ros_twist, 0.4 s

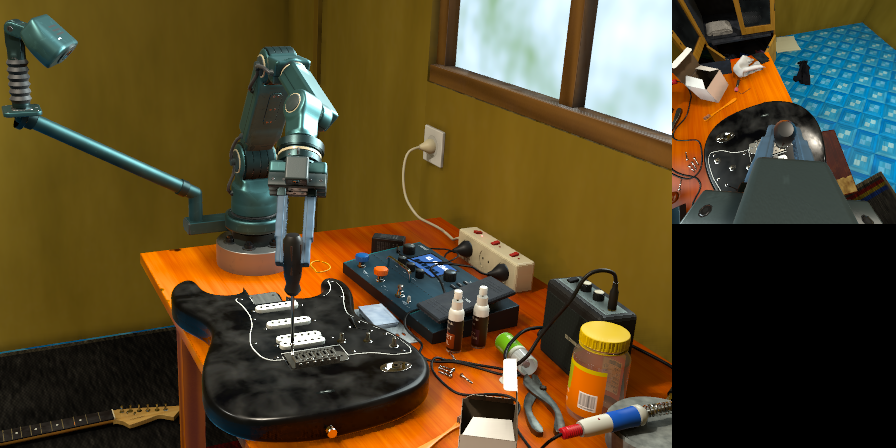R 456 -96 917, 61 -29 -74, -43 -90 0, 23. Camera 1474 -485 1359, -86 38 -34, 40 92 3

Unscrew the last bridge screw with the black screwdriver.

twist: {linear: {x: -0.001, y: -0.004, z: 0.000}, angular: {x: -0.01, y: 0.00, z: 0.67}}
gripper: {position: 0.000}
